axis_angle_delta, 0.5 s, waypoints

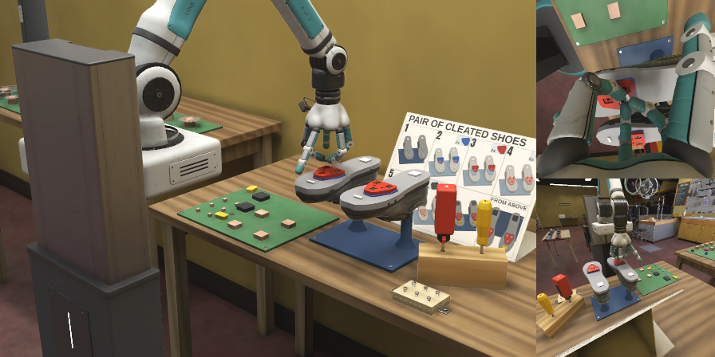R 525 -83 210, 0 0 -100, 40 -92 0, 10, tips 0 -12 133, 104 -34 137, 7 10 132, -8 11 132, -107 -35 134. Base. Camera -800 -1197 809, 66 66 -35, 70 -71 -2

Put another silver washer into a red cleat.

position: 0.2 0.1 -0.5; rotation: -0.02 -0.08 -1.00 4.0; gripper: 0.6; thumb: 0.0 0.2 -0.1; index: 0.0 0.0 -0.1; middle: 0.1 -0.1 0.0; ring: 0.1 -0.2 -0.1; little: -0.1 0.0 0.0
base: 0.0 0.0 0.0
